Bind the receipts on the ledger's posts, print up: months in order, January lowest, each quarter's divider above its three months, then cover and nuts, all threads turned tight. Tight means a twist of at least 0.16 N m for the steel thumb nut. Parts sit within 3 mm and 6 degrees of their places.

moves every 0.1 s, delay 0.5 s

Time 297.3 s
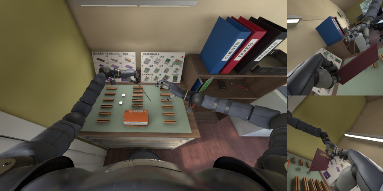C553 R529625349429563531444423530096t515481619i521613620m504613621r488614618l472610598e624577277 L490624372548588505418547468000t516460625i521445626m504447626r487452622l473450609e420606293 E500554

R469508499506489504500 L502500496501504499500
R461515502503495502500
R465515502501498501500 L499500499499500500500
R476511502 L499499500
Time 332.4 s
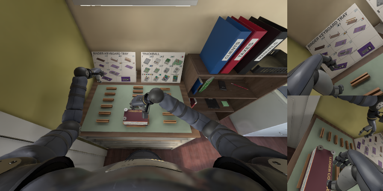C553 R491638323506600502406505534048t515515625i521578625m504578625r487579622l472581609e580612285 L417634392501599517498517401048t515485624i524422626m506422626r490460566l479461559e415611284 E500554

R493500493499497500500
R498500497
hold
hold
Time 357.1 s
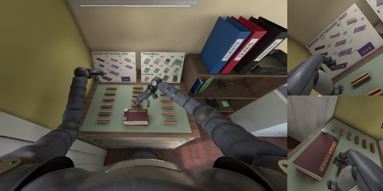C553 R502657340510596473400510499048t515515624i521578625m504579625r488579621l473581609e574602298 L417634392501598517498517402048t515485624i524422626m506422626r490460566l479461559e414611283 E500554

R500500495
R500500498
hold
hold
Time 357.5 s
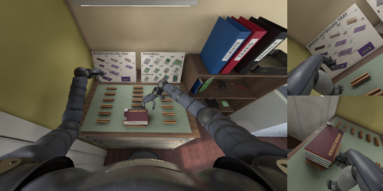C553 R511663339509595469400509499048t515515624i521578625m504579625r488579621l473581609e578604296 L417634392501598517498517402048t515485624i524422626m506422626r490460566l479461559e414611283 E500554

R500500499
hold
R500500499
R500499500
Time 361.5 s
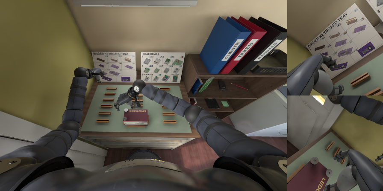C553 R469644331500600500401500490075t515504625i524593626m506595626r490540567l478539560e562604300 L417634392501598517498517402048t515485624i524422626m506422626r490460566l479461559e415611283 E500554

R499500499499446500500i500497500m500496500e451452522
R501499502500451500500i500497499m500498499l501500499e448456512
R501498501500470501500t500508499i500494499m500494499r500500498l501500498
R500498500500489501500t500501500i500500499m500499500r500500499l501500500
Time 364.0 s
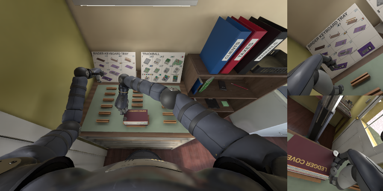C553 R469651331501600501475501403018t515531623i524566624m506564624r490540565l479539559e530582309 L417634392501598517498517402048t515485624i524422626m506422626r490460566l479461559e415611283 E500554

R500500499500550501500t504515495i499493498m500495498r500501497l500500498e554513498
R499500499500548500500t504512496i499494498m500496498r500501497l500501498
R499501499500546500500t503509498i499495499m500497499l500501498
R499501499500544501500r500501498e529511490
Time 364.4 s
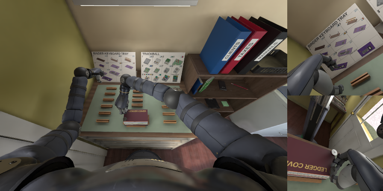C553 R470651331501600501458501409016t514532623i524564625m506563624r490540562l479540555e537584311 L417634392501598517498517402048t515485624i524422626m506422626r490460566l479461559e415611284 E500554

R499500499500541501500t503513496i499494498m500497499l500501499
R499500500500541501500i499495499r500501499
R499501500500542500500t505513497i499496499r499501499
R499500500500540500500t507512497
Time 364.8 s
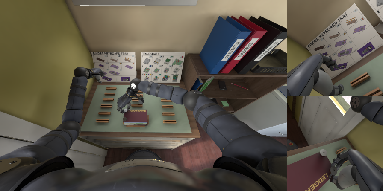C553 R469651331501600500408501460017t515532623i524565625m506563624r490541558l479540553e559589310 L417634392500598517498517402048t515485624i524422626m506422626r490460566l479461559e414611283 E500554

R498500500501526500500t509512497r500501499
hold
Rt511511497m500497499
Rt511510497m500499499
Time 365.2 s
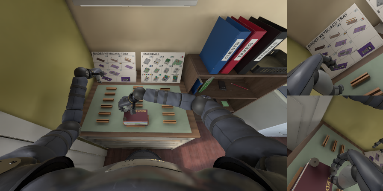C553 R469651331500600499403501523017t512531624i524564625m506564624r490542557l478542551e569594306 L417634392500599517498517402048t515485624i524422626m506422626r490460566l479461559e414611283 E500554

R498500499t508508498i499496499m499500500
Rt501503499i500499499m500501500
Rt496500500i500501500 L499500499
Rt496498500i500502500m501503500
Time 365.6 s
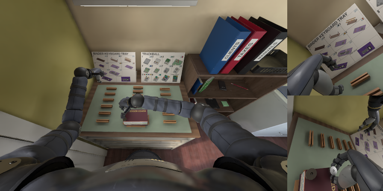C553 R470651331500600500418500558017t511531624i524565625m506562624r490543556l478542551e569601301 L417634392500598517498517402048t515485624i524422626m506422626r490460566l479461559e414611284 E500554

Rt498497500i500503500m500504500
hold
Ri500501500
Rt500499499r500500501
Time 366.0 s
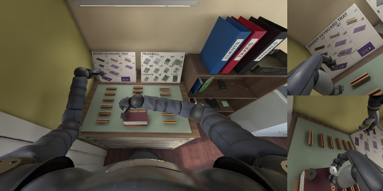C553 R469651331500600500418500558018t515530624i523566625m506562623r490543556l478542551e569601301 L417634392500598517498517402048t515485624i524422626m506422626r490460566l479461559e414611283 E500554

Rt502498500m500501501r500499502l500500503
Rt503498500m500502501r500498506l500499504 L501500500
Rt503498501i500501500m500502501r500499504l501497504
Rt502499501m500502501r500499506l501498504
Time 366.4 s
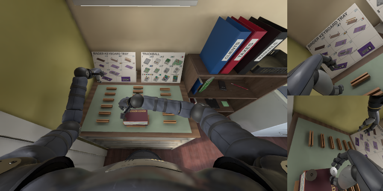C553 R469651331500600500418500558025t511527624i523569625m506566623r490543556l478542551e568601301 L417634392501598517498517402048t515485624i524422626m506422626r490460566l479461559e415611283 E500554

Rr500499505l500500503
Rt501500500l500500503
hold
R500499499
Rr500500501
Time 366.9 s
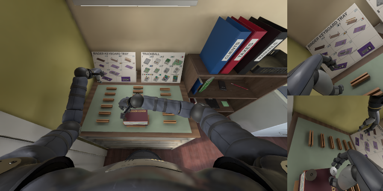C553 R469651331500600500418500558028t513525624i523569625m506568624r490541560l478540555e568601301 L417634392501598517498517402048t515485624i524422626m506422626r490460566l479461559e415611283 E500554

Rl500500501
hold
hold
R500499499t500505500i500497500m500495500
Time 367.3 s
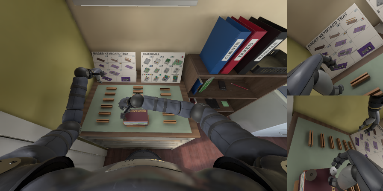C553 R469651331500600500418500558030t515524624i523569625m506569625r490540565l478539559e568601301 L417634392501598517498517402048t515485624i524422626m506422626r490460566l479461559e415611283 E500554

R499499497
Ri500496500m500495500
Rt500504500i500496500
Rt500499500m500500499
Ri500496501
Ri500496500
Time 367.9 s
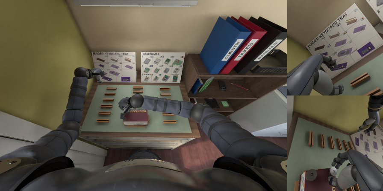C553 R469650330500600500418500558026t515527624i523568625m506567625r490540566l478539560e568601301 L417634392501598517498517402048t515485624i524422626m506422626r490460566l479461559e415611283 E500554

Rt500501500i501500500
Rt501512497i499496498m500495499r500500498l501500499
Rt502519494i499493497m500492497r500500497l501500497
R501500500500502500500t502514496i499494498m500494498
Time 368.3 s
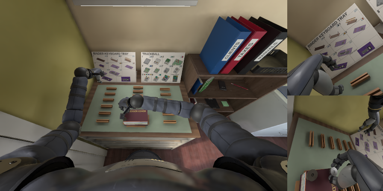C553 R469650330500600500418500558021t515528624i523564625m506565625r490540566l478539560e568601301 L417634392501598517498517402048t515485624i524422626m506422626r490460566l479461559e415611283 E500554

R500500500500510500500t502516495i499493498m500492497r500500497l501500497
R500500500500519500500t502518494i498492497m499490496r500500497l501500498
R500500500500522500500t503521493i498491497m499489496l500500498
R500500501500522500500t505524491i498489496m499487495r500500497l500500498
R501499501500520500500t508526490i498489496m500486494l500500498
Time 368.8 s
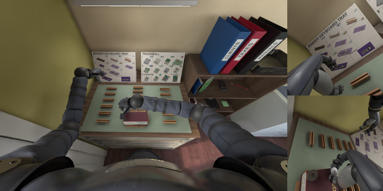C553 R469651330500600500419500558017t515531624i524562625m506565625r490540564l479539558e568601301 L417634392501598517498517402048t515485624i524422626m506422626r490460566l479461559e415611283 E500554

R501499500500518499500t510528489i498489496m500485494r500500497l500501498 L500500500
R501500500500514499500t511527489r499501498l500501498
R501500500500510500500m499484493l500501498
hold
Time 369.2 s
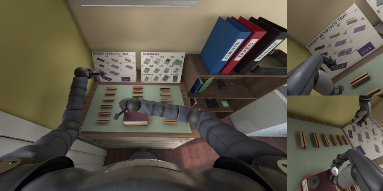C553 R469651330500600499437500578016t511532623i524561624m506565625r491540561l479539555e565606297 L417634392501598517498517402048t515485624i524422626m506422626r490460566l479461559e415611284 E500554

R501499500500502500500t513527489i497489496r500501499l500501499
hold
hold
Rt501513496i499495498m500491497
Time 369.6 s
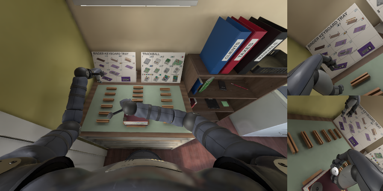C553 R469651330500600499457501590015t509532623i524560624m506566625r490540558l479540552e560610294 L417634392501598517498517402048t515485624i524422626m506422626r490460566l479461559e415611283 E500554

Rt491497500i501501500m501500500
Rt491496500i501503500m500502500
Rt492495500i500504500m500502500
Rt496496500i500504500m500503500
